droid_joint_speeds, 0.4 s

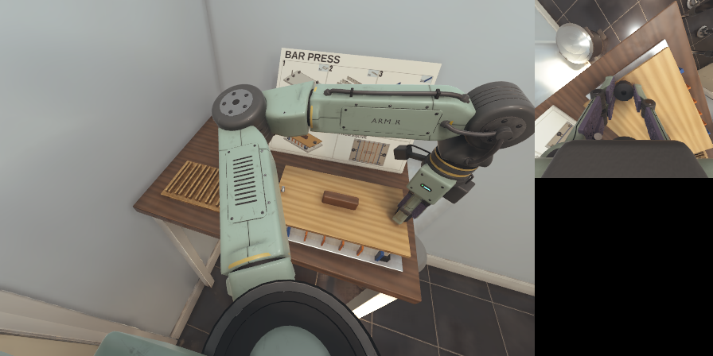R joints -28 100 73 121 -107 -99 34, 553 -217 927, 0 0 -100, -78 63 0, 29. Torso joints 619. Base. Head 14 50. Camera 231 18 1344, 63 15 -76, 24 -97 0

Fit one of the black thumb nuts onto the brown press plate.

[-0.01, 0.01, 0.00, 0.00, -0.01, 0.02, 2.07, 0.83, -0.001, 0.000, 0.000, 0.000, 0.00, 0.00]
